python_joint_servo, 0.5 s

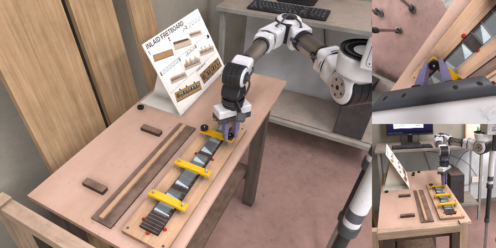R joints 43 94 -90 137 -88 87 -54, 536 140 60, -1 0 -100, 54 84 0, 25. Torso joints 617. Base. Camera 175 887 753, 46 -64 -62, -82 -57 -2
arm.servo_j([0.758, 1.634, -1.579, 2.395, -1.528, 1.518, -0.934])
arm.gripper.move(0.025)
torso.move(0.617)
base.move(0.000, 0.000, 0.000)

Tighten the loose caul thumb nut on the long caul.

arm.servo_j([0.757, 1.659, -1.589, 2.394, -1.520, 1.490, -0.091])
arm.gripper.move(0.014)
